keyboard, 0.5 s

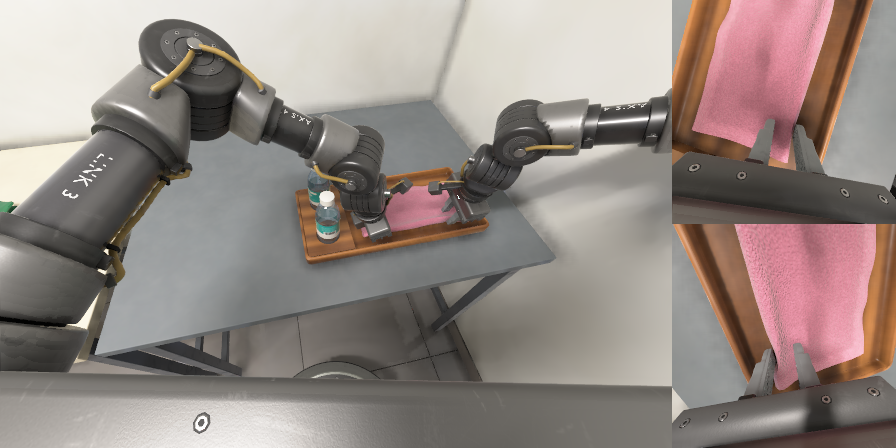R 298 536 415, 1 98 22, -22 -21 95, 26. L 106 536 375, 27 92 27, 28 20 -94, 26. Base. Camera 571, 0 81 58, 100 0 0

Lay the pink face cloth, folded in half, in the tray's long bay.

R> r18 s2 L> a3 r18 s3
